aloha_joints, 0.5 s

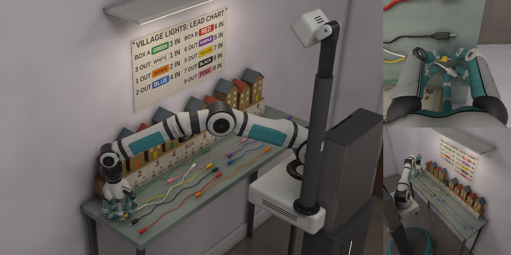R joints -48 62 52 2 73 13, 515 515 880, -11 -7 -99, 82 55 -13, 42, tips 0 -30 147, 26 -8 146, 16 23 146, -17 23 146, -26 -9 147. Torso joints 666. Base. Camera -800 1597 2229, 58 -64 -50, -74 -67 1
[-0.835, 1.089, 0.908, 0.031, 1.269, 0.234, 0.26, 0.000, -0.030, 0.147, 0.026, -0.008, 0.146, 0.016, 0.023, 0.146, -0.017, 0.023, 0.146, -0.026, -0.009, 0.147, 0.666, 0.000, 0.000, 0.000]

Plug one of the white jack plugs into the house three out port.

[-0.849, 1.065, 0.951, 0.013, 1.239, 0.107, 0.14, 0.000, -0.017, 0.147, 0.017, -0.006, 0.147, 0.010, 0.014, 0.147, -0.011, 0.015, 0.147, -0.017, -0.006, 0.147, 0.666, 0.000, 0.000, 0.000]
